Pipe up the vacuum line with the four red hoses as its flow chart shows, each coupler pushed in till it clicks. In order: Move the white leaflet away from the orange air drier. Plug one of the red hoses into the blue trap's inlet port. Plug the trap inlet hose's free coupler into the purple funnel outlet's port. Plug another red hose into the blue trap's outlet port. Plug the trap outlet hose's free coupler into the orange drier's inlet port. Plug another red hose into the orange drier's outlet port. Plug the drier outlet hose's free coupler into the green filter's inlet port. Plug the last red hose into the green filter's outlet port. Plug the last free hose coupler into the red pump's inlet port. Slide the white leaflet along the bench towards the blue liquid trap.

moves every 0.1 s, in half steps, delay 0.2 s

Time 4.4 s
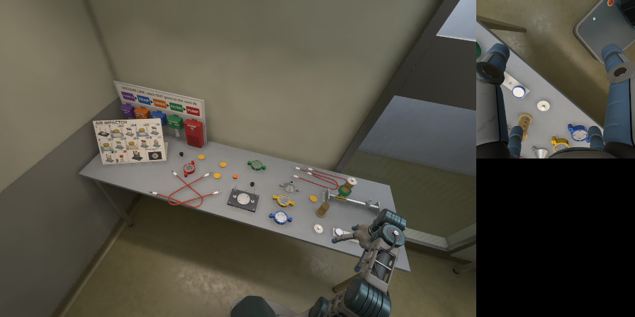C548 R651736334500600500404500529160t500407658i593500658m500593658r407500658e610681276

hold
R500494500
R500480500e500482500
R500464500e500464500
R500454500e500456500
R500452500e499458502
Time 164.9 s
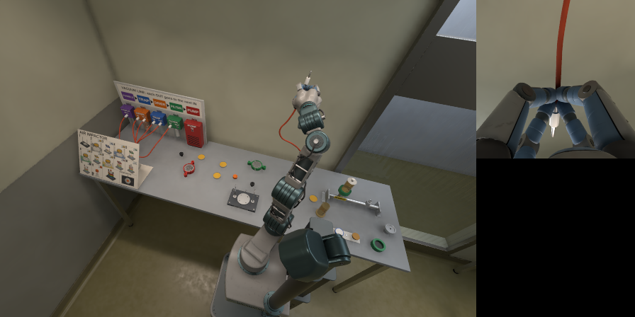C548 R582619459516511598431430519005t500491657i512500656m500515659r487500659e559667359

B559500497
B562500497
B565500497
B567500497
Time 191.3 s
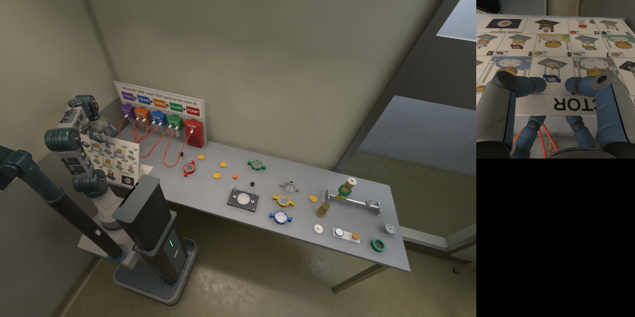C548 R319733487500600500449500586044t500469657i532500657m500532657r469500657e330667416

Rt500505500i496500500m500496500
R500502500t500505500i496500500m500496500r505500500
Rt500505500i496500500m500496500r505500500
Rt500505500i496500500m500496500
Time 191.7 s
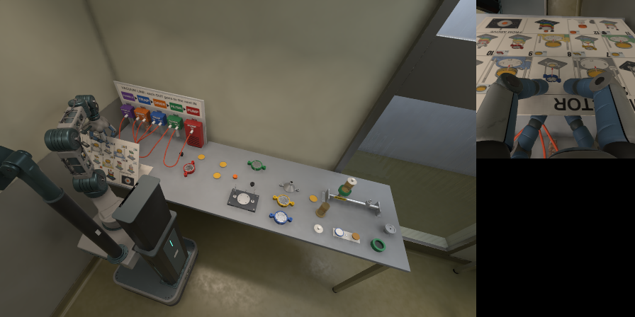C548 R319733487500600500449500586036t500473657i528500657m500528657r473500657e330667416

Rt500505500i496500500m500496500r505500500
Rt500505500i496500500m500496500r505500500
Rt500505500i496500500m500496500r505500500
Rt500505500i496500500m500496500r499500500
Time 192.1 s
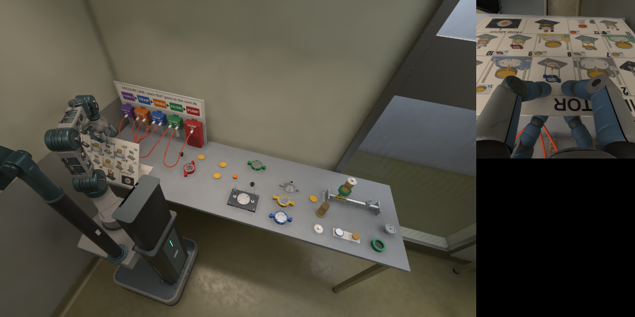C548 R319733487500600500449500586027t500478657i524500657m500525657r477500657e330667416

Rt500505500i496500500m500496500r499500500
Rt500505500i496500500m500496500
Rt500503500i496500500m500501500
Rt500500499i496500501
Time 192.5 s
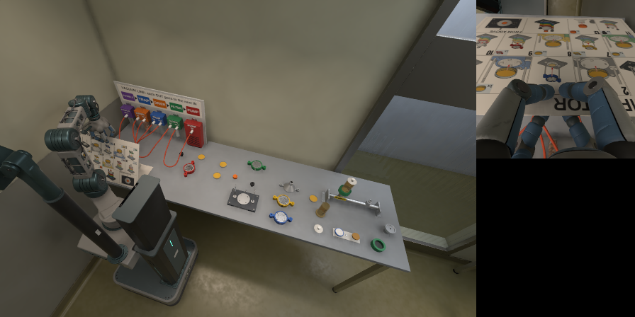C548 R319733487500600500449500586016t500485658i519500657m500520657r479500658e330667416

Ri496500500
Ri495500500
Ri494500500
hold
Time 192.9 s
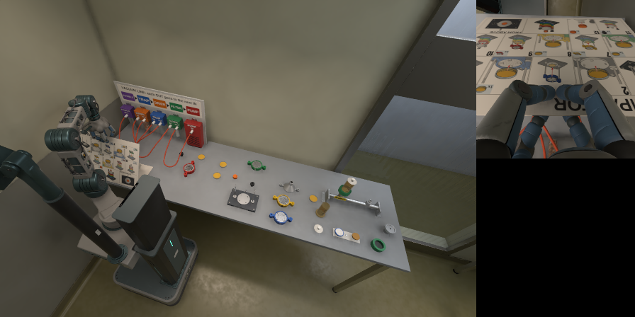C548 R319733487500600500449500586017t500486657i514500658m500521658r479500658e330667416

Rt500502499i496500497m500496498r505500498
Rt500505497i491500494m500490495r511500495
Rt500509496i486500491m500484493r516500493
Rt500508496i485500491m500485493r516500492
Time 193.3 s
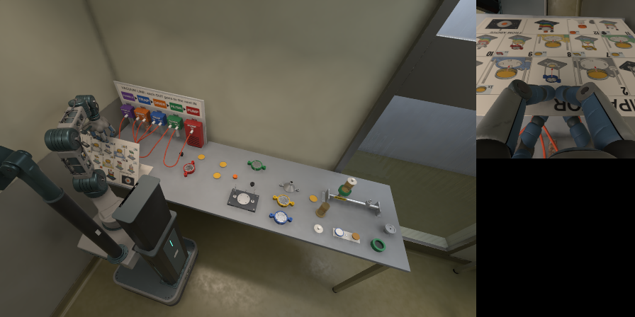C548 R319733487500600500449500586017t500486657i512500659m500522658r478500658e330667416

R500498500r514500493
R500494500
R505490506
R518488520503498500500
R531490532503494500500
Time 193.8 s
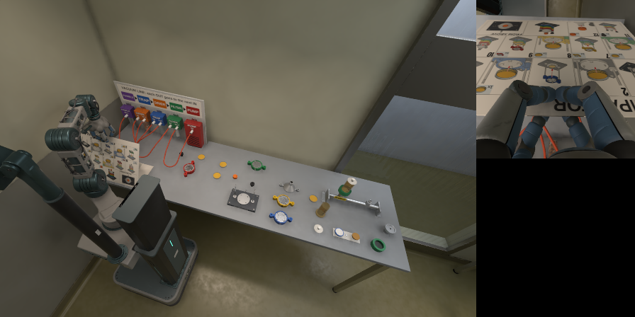C548 R320733487500600499449501586012t500488656i512500657m500519656r482500657e330667416

R543494543503494500500
R547498548503494500500
R545498554
R540498558503496500500
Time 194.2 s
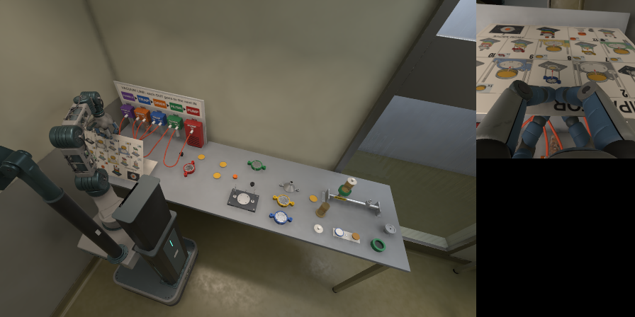C548 R326731493500600499447501585011t500489656i511500656m500518656r483500656e332667422

R535500561r511499495
R531500561503498500500
R527500563503498500500
R526500564
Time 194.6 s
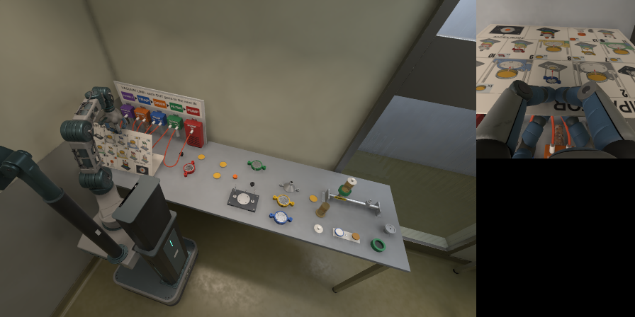C548 R334731505500600499445501583011t500489656i510500656m500518656r483500656e336669434

R522502567502498501500e531522563
R520506563e543520560
R516512550e532516545
R509514533e512512528
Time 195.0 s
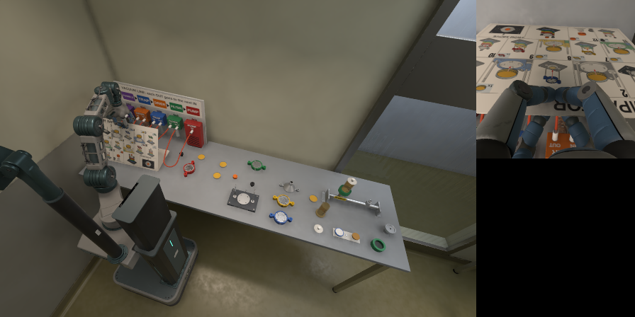C548 R339731519500600499444501583011t500489656i511500656m500518656r483500656e341674448

R498508516e503506510
R498504506504498501500e500500497
Re496496492
Ri487499493r512499494
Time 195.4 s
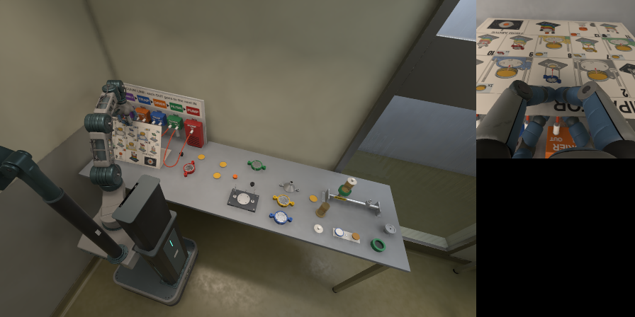C548 R342733527500600498444502583012t500489656i511500656m500519657r482500657e345677457

Ri487499493r512499494
Rt500504498i492499496m501492496r507499496
R497502500t500501499i499500499m500499499r501500499
Rt500498500i502500500m500502500r498500500
R499500502t500496500i504500500m500504500r496500500
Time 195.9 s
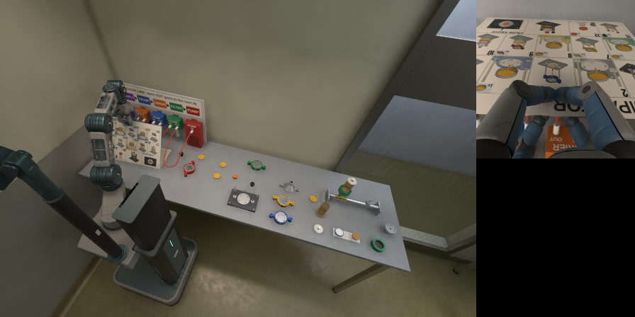C548 R342733527500600498444502583012t500489656i511500656m500519657r482500657e345677457

R499494504t500490501i511500501m500508500r492500500
R501486508t500480502i519500501m500516500r485500500e517496504
R502474511t500484501i517500501m500511500r490500500e525500513
R506458519t500490501m500504500e519514528
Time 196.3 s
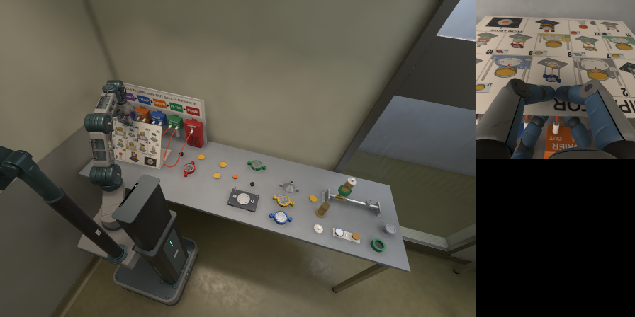C548 R342733527500600500443500582020t500484655i515500656m500524657r478500657e345677456

R502444514503500500500r499500500
R496432492511500498500
R493424468517500497500
R487414452521500495500
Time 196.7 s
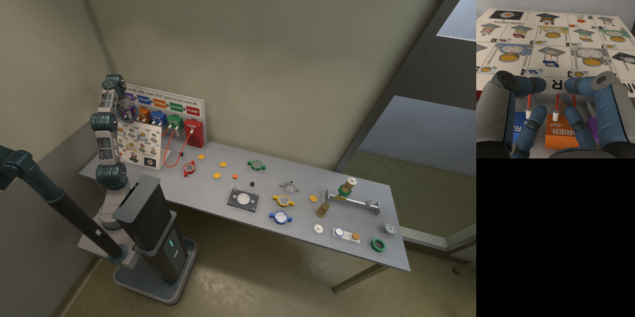C548 R342725531500600501443499582046t500468657i531500657m500533657r468500657e349679461

R488418455521500495500
R489432463517500497500
R493454475511500498500
R497478490
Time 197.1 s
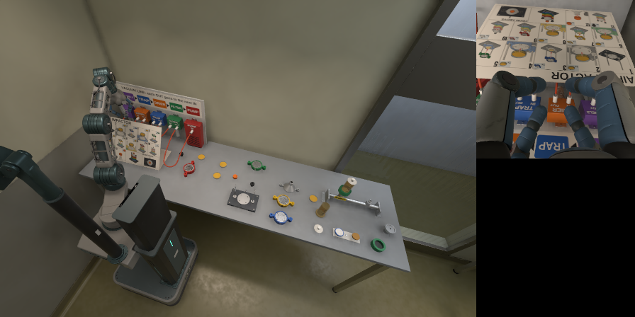C548 R340707523503599516443489581045t500468657i532500657m500532657r468500657e348672448

R498496499
hold
hold
hold
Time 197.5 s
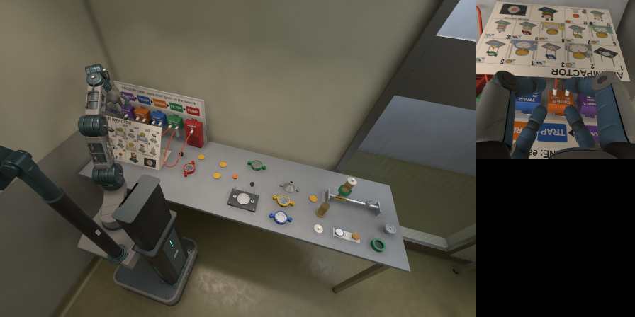C548 R339701520504598521443485581045t500468657i532500657m500532657r468500657e347671444

hold
hold
hold
hold
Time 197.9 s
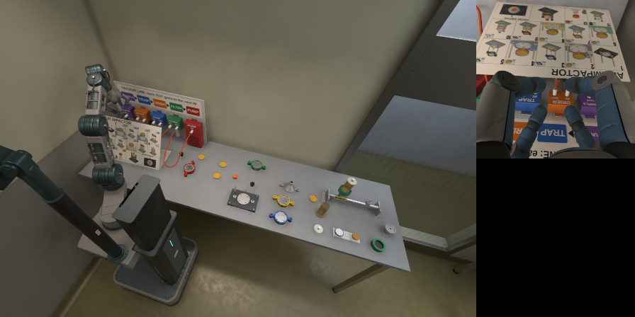C548 R339701520504598520443485581045t500468657i532500657m500532657r468500657e347671444

hold
hold
hold
hold
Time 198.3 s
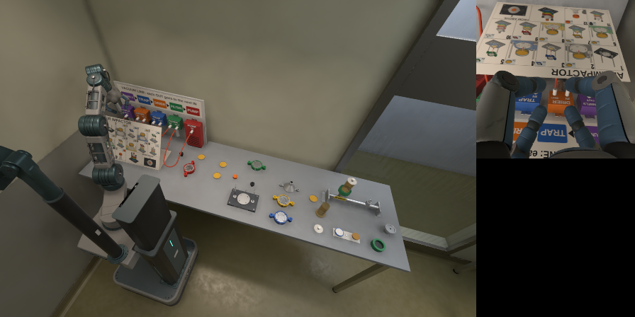C548 R339701520504598520443485581045t500468657i532500657m500532657r468500657e347671444

done
